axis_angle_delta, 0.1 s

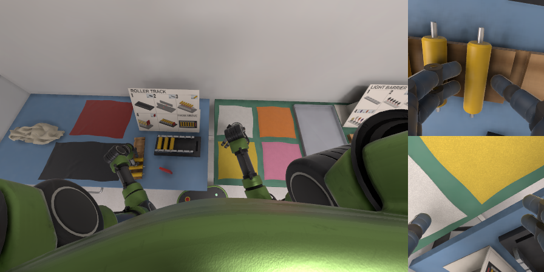R 427 -212 927, 10 10 -99, -75 67 -1, 99, tips 0 -59 145, 12 58 147, -12 57 146. L 408 376 832, -12 1 -99, 99 -6 -12, 32, tips 0 25 145, 12 -24 147, -12 -24 147. Base. Head -9 66. Camera 91 -8 1764, 40 -6 -91, -15 -99 0

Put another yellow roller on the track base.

right position: 0.0 0.0 0.0; gripper: 10.0; thumb: 0.0 0.0 0.0; index: 0.0 0.0 0.0; middle: 0.0 0.0 0.0
left position: 0.0 0.0 0.0; gripper: 2.2; thumb: 0.0 -0.5 0.0; index: 0.0 0.5 0.0; middle: 0.0 0.6 0.0
base: 0.0 0.0 0.0
